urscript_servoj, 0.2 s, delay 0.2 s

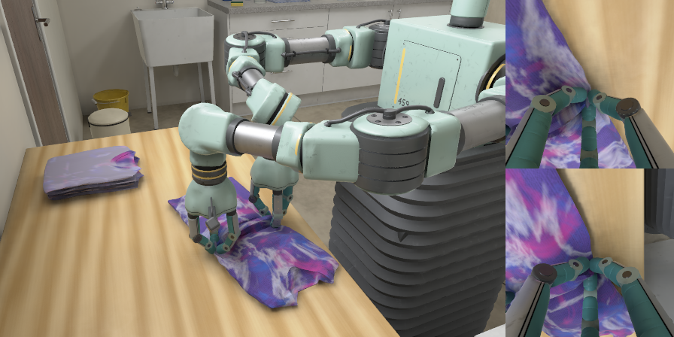R joints 91 11 -97 98 -122 100 101, 451 20 18, 0 0 -100, -72 69 0, 3, tips 0 -9 146, 5 4 148, -11 7 146. L joints 89 13 -95 69 -120 102 40, 589 58 17, 0 0 -100, 96 27 0, 3, tips 0 5 147, 10 -7 147, -9 -7 147. Torso joints 263. Base. Camera 731 632 509, -31 -82 -49, -93 36 0
servoj([1.5813, 0.1866, -1.6878, 1.7186, -2.1239, 1.7475, 1.7619]) # right
rq_move(249) # right
set_thumb([0.000, -0.009, 0.146]) # right
set_index([0.005, 0.004, 0.148]) # right
set_middle([-0.011, 0.007, 0.146]) # right
servoj([1.5597, 0.2259, -1.6659, 1.1975, -2.1025, 1.7772, 0.6979]) # left
rq_move(249) # left
set_thumb([0.000, 0.005, 0.147]) # left
set_index([0.010, -0.007, 0.147]) # left
set_middle([-0.009, -0.007, 0.147]) # left
set_torso([0.263])
set_base([0.000, 0.000, 0.0000])

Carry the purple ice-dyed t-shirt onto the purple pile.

servoj([1.6039, 0.1894, -1.6748, 1.7288, -2.1088, 1.7664, 1.7670]) # right
rq_move(217) # right
set_thumb([0.000, 0.014, 0.133]) # right
set_index([-0.023, -0.014, 0.123]) # right
set_middle([0.014, -0.008, 0.128]) # right
servoj([1.5856, 0.2305, -1.6661, 1.2061, -2.0903, 1.7962, 0.6825]) # left
rq_move(211) # left
set_thumb([0.000, -0.018, 0.132]) # left
set_index([-0.018, 0.011, 0.125]) # left
set_middle([0.019, 0.010, 0.125]) # left
